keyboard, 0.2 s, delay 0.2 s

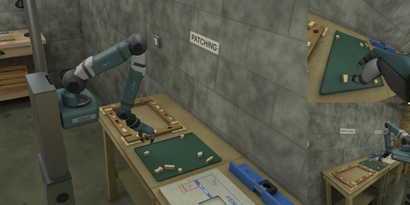R -32 970 1430, 2 99 17, 99 0 -10, 16, tips 15 25 124, 15 68 126, 6 43 74. Base. Camera 1073, 0 46 89, 100 0 0

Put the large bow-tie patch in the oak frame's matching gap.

> d12 f9 s37 i3 e10 l1 x3 thumb -1 -2 1 index -1 3 1 middle 0 0 2
